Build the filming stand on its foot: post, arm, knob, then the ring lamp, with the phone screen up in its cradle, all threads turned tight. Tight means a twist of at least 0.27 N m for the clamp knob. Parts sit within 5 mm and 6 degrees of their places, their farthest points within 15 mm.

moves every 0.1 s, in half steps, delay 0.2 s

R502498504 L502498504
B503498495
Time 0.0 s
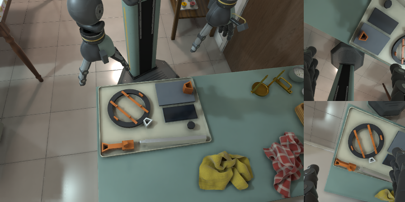C561 R463629349500600500584500554126t500425645i523574647m500574647r477574647e412539401 L555625384500600500416500445126t500576645i523426647m500426647r477426647e590534450

B511494481
L498500501 B521488463
B530483448
B535480440
B536479438
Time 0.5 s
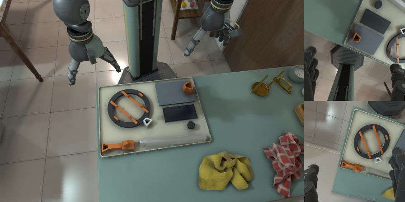C561 R453628346500600500588500548126t500425645i523574647m500574647r477574647e407539401 L547624374500600500412500452126t500576645i523426647m500426647r477426647e588534440

B532481444
R501492513 B526484454
B516490470
hold
hold
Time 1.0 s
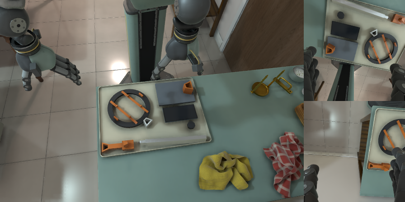C561 R422630339501600500596499529126t500425645i523574647m500574647r477574647e389539404 L520625347500600501404500470126t500576645i523426647m500426647r477426647e574533404

hold
hold
hold
hold
hold
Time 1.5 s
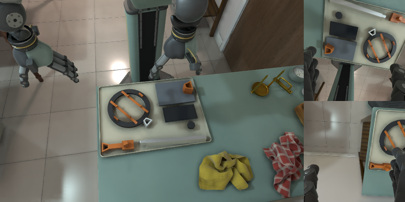C561 R422629340500600500596500528126t500425645i523574647m500574647r477574647e388538405 L520625348500600500404500471126t500576645i523426647m500426647r477426647e573533401

hold
hold
hold
R509500501t500502500i500498500m500498500r500498500
R513504499t500505500i500495500m500495500r500495500
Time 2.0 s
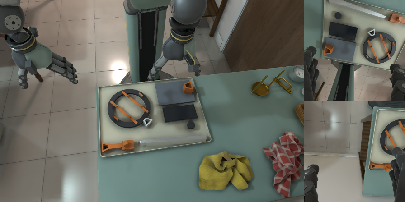C561 R422629340500600500596500528126t500425645i523574647m500574647r477574647e388539405 L520625347500600500404500471126t500576645i523426647m500426647r477426647e573533401

R511502500t500508500i500492500m500492500r500492500
R505498502t500510500i500490500m500490500r500490500
Rt500510500i500489500m500489500r500489500
Rt500508500i500489500m500489500r500489500
Rt500507499i500489499m500489499r500489499
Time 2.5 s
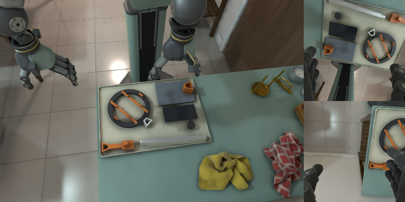C561 R423630339500600500596500528112t500434646i523564647m500564647r477564647e388538403 L520625347500600500404500471126t500576645i523426647m500426647r477426647e573534401

Rt500506499i500489499m500489499r500489499
R502496504t500506500i500489500m500489500r500489500
Rt500507499i500489500m500489500r500489500
Rt500508499i500489500m500489500r500489500
Rt500510500i500488500m500488500r500488500
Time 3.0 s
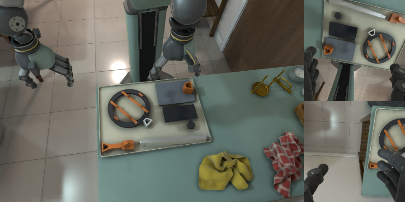C561 R423630339500600500596500528087t500443645i523548646m500548646r477548646e388538403 L520625347500600500404500471126t500576645i523426647m500426647r477426647e573534401

Rt500510500i500488500m500488500r500488500
Rt500510500i500488500m500488500r500488500
Rt500510500i500489500m500489500r500489500
Rt500510500i500495500m500495500r500495500
Rt500511500i500496500m500496500r500496500
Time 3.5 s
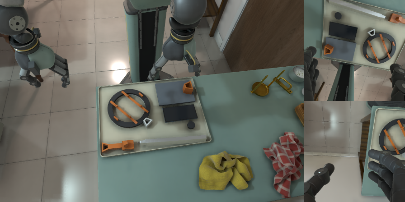C561 R423630340500600500596500528058t500455645i523531647m500531647r477531647e388538404 L520625347500600500404500471126t500576645i523426647m500426647r477426647e573534401

Rt500512500
Rt500506500i500499500m500499500r500499500
Rt500510498i500493499m500493499r500493499
Rt500501500i500499500m500499500r500499500
Rt500504500
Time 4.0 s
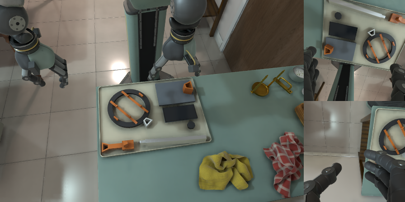C561 R423630340500600500596500528040t500468645i523526646m500526646r477526646e388538404 L520625347500600500404500471126t500576645i523426647m500426647r477426647e573534401

Rt500507499i500498500m500498500r500498500 L504498505501498502500
Rt500501500i500502500m500502500r500502500 L517500510501490508500
Rt500501500 L530502515501480517500
L549504523504470524500
L560504529507464532500
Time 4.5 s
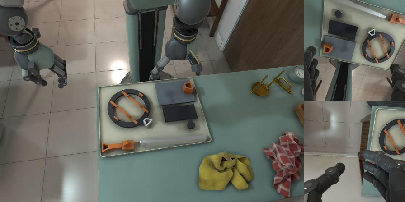C561 R423630340501600500596499528032t500474644i523524646m500524646r477524646e388538404 L522625348496600501406497466126t500576645i523426647m500426647r477426647e576534401

L565506531510460535500
L566506533513458536500
L566506533518458536500
L567508535520458537500
L569510534525460537500
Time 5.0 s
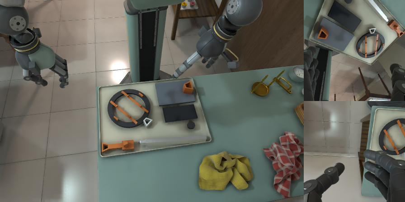C561 R424629340500600500596500528035t500473644i523525646m500525646r477526646e388538404 L537627355466594503429476434126t500576645i523426647m500426647r477426647e611546407

L571508535526462537500
L571508533528466534500
L571510535529468533500e558556575
L571510535532470534500
L571510535533472532500
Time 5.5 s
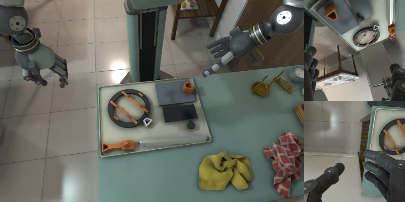C561 R424629340500600500596500528035t500473644i523526646m500526646r477526646e388539404 L556629364435576505466477409126t500576645i523426647m500426647r477426647e639566427

L571510533530478529500
L563508530525484522500
L550506525517490514500
L534504518510494509500
L515500511
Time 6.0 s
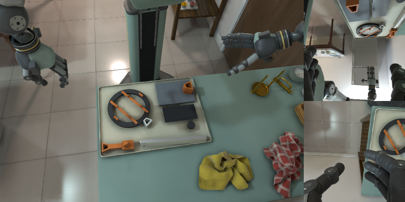C561 R424629340500600500596500528035t500473644i523526646m500526646r477526646e388538404 L574632372417555506491498400126t500576645i523426647m500426647r477426647e649578445

hold
hold
hold
hold
hold
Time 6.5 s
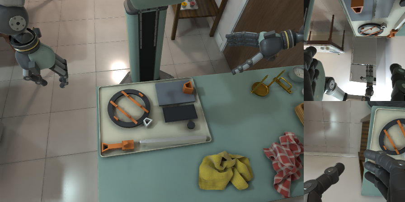C561 R424629340500600500596500528035t500473644i523526646m500526646r477526646e388538403 L577632374415553506493500400126t500576645i523426647m500426647r477426647e650579448

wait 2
L499498503
R499500503
R497502503501502497500
R493504505501502493500
R491508504500504489500
R489514505500504489500
R490518507501504487500
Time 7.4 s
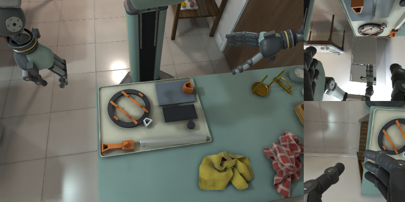C561 R423630340504600501596496527035t500473644i523526646m500526646r477526646e387540404 L577632374415553507493500400126t500576645i523426647m500426647r477426647e650579448

R492522506503506481500
R495526504502506480500
R500532504503504477500
R505536507504504474500
R514542507503502472500
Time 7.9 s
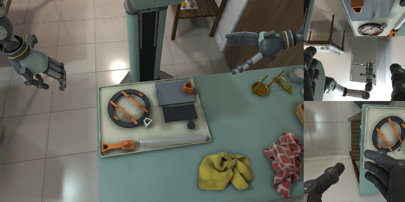C561 R421637341520598502595480522035t500473644i523526646m500526646r477526646e379550408 L577632374415553507493500400126t500576645i523426647m500426647r477426647e650579448

R526548504503500471500e470580502
R536550504504498468500e477590492
R549552503505494465500e485592485
R564552501503492466500e491594480
R576550496502490469500
